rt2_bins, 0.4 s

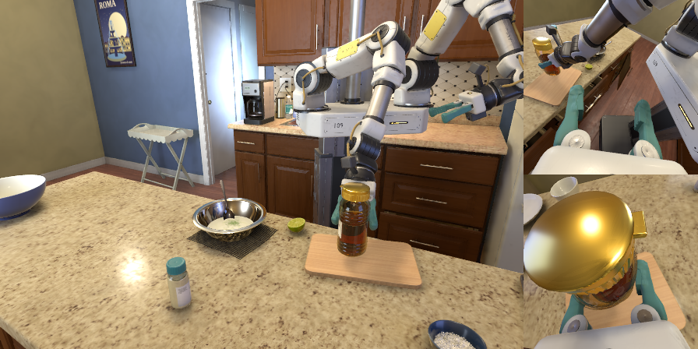R 563 -185 109, 72 -32 -62, -40 -91 0, 64. L 363 95 296, -16 -91 -38, -98 17 1, 72. Camera 1174 -409 442, -94 4 -33, 6 100 -3

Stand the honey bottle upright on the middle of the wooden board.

0 117 145 109 129 127 120 64 128 128 128 128 128 128 0
